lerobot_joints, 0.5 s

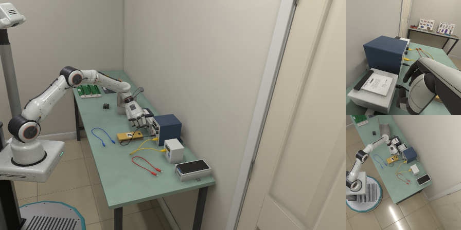R joints -52 47 72 -71 85 126, 632 443 49, 39 14 -91, 33 -94 0, 9, tips 24 44 154, 25 90 157, 9 60 103, -14 58 91, -30 55 84. Torso joints 459. Base. Camera 762 -1201 962, 3 90 -44, 100 1 9
{"j1.pos": -52.2, "j2.pos": 47.0, "j3.pos": 71.7, "j4.pos": -70.9, "j5.pos": 85.5, "j6.pos": 125.8, "grip.pos": 7, "thumb_x.pos": 23.6, "thumb_y.pos": 44.3, "thumb_z.pos": 154.3, "index_x.pos": 24.6, "index_y.pos": 89.5, "index_z.pos": 156.6, "middle_x.pos": 9.3, "middle_y.pos": 60.2, "middle_z.pos": 103.1, "ring_x.pos": -13.8, "ring_y.pos": 57.9, "ring_z.pos": 90.7, "little_x.pos": -30.3, "little_y.pos": 55.0, "little_z.pos": 83.8, "t1.pos": 459.2, "forward.pos": 0.0, "left.pos": 0.0, "turn_left.pos": 0.0}

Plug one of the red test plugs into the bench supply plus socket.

{"j1.pos": -50.2, "j2.pos": 34.9, "j3.pos": 82.8, "j4.pos": -69.6, "j5.pos": 88.9, "j6.pos": 126.9, "grip.pos": 7, "thumb_x.pos": 23.9, "thumb_y.pos": 44.2, "thumb_z.pos": 155.1, "index_x.pos": 24.5, "index_y.pos": 89.8, "index_z.pos": 156.6, "middle_x.pos": 8.3, "middle_y.pos": 61.4, "middle_z.pos": 105.6, "ring_x.pos": -13.7, "ring_y.pos": 56.7, "ring_z.pos": 93.7, "little_x.pos": -29.5, "little_y.pos": 55.6, "little_z.pos": 84.8, "t1.pos": 459.2, "forward.pos": 0.2, "left.pos": 0.1, "turn_left.pos": 0.0}
